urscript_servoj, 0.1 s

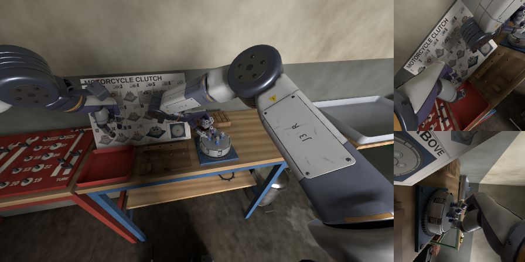R joints 112 -4 -132 70 -82 115 -91, 539 -137 933, -53 -55 -64, 67 -74 9, 9, tips 15 29 125, 15 64 125, 7 44 74, -10 41 66, -22 40 58. L joints 119 57 -97 121 84 -73 53, 497 177 1033, 0 0 -100, -97 26 0, 11, tips 15 -28 124, 15 -66 126, 7 -43 74, -10 -40 66, -22 -39 59. Torso joints 587. Base. Camera 133 -15 1307, 74 -13 -65, -18 -98 0
servoj([1.9592, -0.0757, -2.3099, 1.2275, -1.4310, 2.0150, -1.5961]) # right
rq_move(230) # right
set_thumb([0.015, 0.029, 0.125]) # right
set_index([0.015, 0.064, 0.125]) # right
set_middle([0.007, 0.044, 0.074]) # right
set_ring([-0.010, 0.041, 0.066]) # right
set_little([-0.022, 0.040, 0.058]) # right
servoj([2.0716, 0.9874, -1.6869, 2.1175, 1.4574, -1.2752, 0.9212]) # left
rq_move(225) # left
set_thumb([0.015, -0.028, 0.124]) # left
set_index([0.015, -0.066, 0.126]) # left
set_middle([0.007, -0.043, 0.074]) # left
set_ring([-0.010, -0.040, 0.066]) # left
set_little([-0.022, -0.039, 0.059]) # left
set_torso([0.587])
set_base([0.000, 0.000, 0.0000])

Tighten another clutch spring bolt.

servoj([2.0029, -0.0117, -2.2432, 1.4650, -1.6106, 1.9295, -1.6375]) # right
set_thumb([0.015, 0.030, 0.125]) # right
set_index([0.015, 0.064, 0.126]) # right
set_middle([0.006, 0.043, 0.073]) # right
set_ring([-0.010, 0.041, 0.065]) # right
set_little([-0.022, 0.040, 0.059]) # right
servoj([2.0720, 0.9877, -1.6867, 2.1191, 1.4571, -1.2756, 0.9224]) # left
rq_move(224) # left
set_little([-0.021, -0.039, 0.060]) # left
